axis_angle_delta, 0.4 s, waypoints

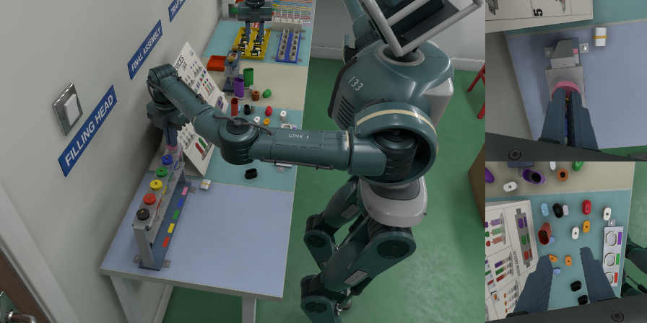R 420 -420 318, 0 -1 -100, -99 -17 1, 32. L 590 34 214, 1 0 -100, -94 35 -1, 5. Base. Camera 244 899 991, 12 -72 -69, -99 -16 0

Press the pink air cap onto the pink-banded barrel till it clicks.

right position: 0.0 0.0 0.0
left position: 0.0 0.0 -0.8; gripper: 2.0
base: 0.0 0.0 0.0
